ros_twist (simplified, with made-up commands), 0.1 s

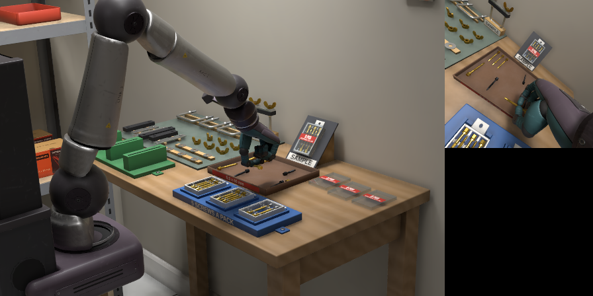R 531 9 53, -10 6 -99, 99 6 -10, 0, tips 18 39 106, 19 54 107, 7 45 65, -10 41 58, -22 41 52. Base. Camera -537 -1192 653, 60 74 -32, 77 -64 -4

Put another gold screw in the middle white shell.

twist: {linear: {x: -0.103, y: -0.069, z: 0.004}, angular: {x: 0.06, y: 0.02, z: 1.27}}
gripper: {position: 0.000}
thumb: {thumb_x: 0.000, thumb_y: 0.000, thumb_z: 0.000}
index: {index_x: 0.000, index_y: 0.000, index_z: 0.000}
middle: {middle_x: 0.000, middle_y: 0.000, middle_z: 0.000}
ring: {ring_x: 0.000, ring_y: 0.000, ring_z: 0.000}
little: {little_x: 0.000, little_y: 0.000, little_z: 0.000}
cmd_vel: {linear: {x: 0.000, y: 0.000}, angular: {z: 0.00}}
